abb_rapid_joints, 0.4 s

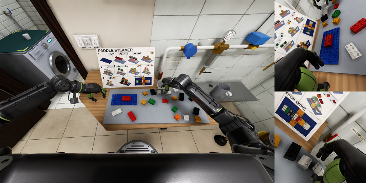R joints 33 41 -42 107 30 -73 38, 511 -199 66, 0 0 -100, 99 12 0, 41, tips 15 18 124, 24 75 125, 6 75 125, -10 40 66, -21 39 59. L joints 41 70 -54 115 84 -51 -21, 412 246 101, 1 1 -100, -55 83 0, 41, tips 15 -19 124, 24 -75 125, 6 -75 125, -10 -40 66, -21 -39 59. Torso joints 429. Base. Head 0 54. Camera 95 1 608, 59 0 -81, 0 -100 0
T_ROB_R: MoveAbsJ [33.0,40.6,-41.7,107.1,29.8,-73.1,37.6], vmax, fine, tool0;
T_ROB_R: g_MoveTo 41.4;
T_ROB_R: Set_thumb [14.8,18.5,123.8];
T_ROB_R: Set_index [24.0,74.7,125.2];
T_ROB_R: Set_middle [6.5,75.0,124.7];
T_ROB_R: Set_ring [-9.7,40.3,65.7];
T_ROB_R: Set_little [-21.0,38.9,59.3];
T_ROB_L: MoveAbsJ [41.2,70.5,-54.4,114.9,84.0,-50.8,-21.3], vmax, fine, tool0;
T_ROB_L: g_MoveTo 40.7;
T_ROB_L: Set_thumb [15.3,-19.2,124.3];
T_ROB_L: Set_index [23.7,-74.8,125.3];
T_ROB_L: Set_middle [6.0,-75.0,125.5];
T_ROB_L: Set_ring [-9.6,-40.5,65.9];
T_ROB_L: Set_little [-21.3,-39.4,59.4];
Set_torso [428.9];
Set_base [0.0,0.0,0.0];
Set_head [0.0,53.9];

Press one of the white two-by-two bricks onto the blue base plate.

T_ROB_R: MoveAbsJ [32.7,50.4,-38.2,99.3,42.9,-62.1,25.4], vmax, fine, tool0;
T_ROB_R: Set_thumb [14.9,18.6,123.8];
T_ROB_R: Set_index [24.0,74.6,125.2];
T_ROB_R: Set_middle [6.5,75.5,124.7];
T_ROB_R: Set_ring [-9.7,40.3,65.3];
T_ROB_R: Set_little [-20.8,38.8,59.3];
T_ROB_L: MoveAbsJ [41.2,70.4,-54.4,114.8,83.9,-50.8,-21.3], vmax, fine, tool0;
T_ROB_L: g_MoveTo 40.5;
T_ROB_L: Set_thumb [15.4,-19.0,124.3];
T_ROB_L: Set_index [23.6,-74.7,124.9];
T_ROB_L: Set_middle [6.0,-74.7,124.9];
T_ROB_L: Set_ring [-9.7,-40.6,65.8];
T_ROB_L: Set_little [-21.1,-39.4,59.4];
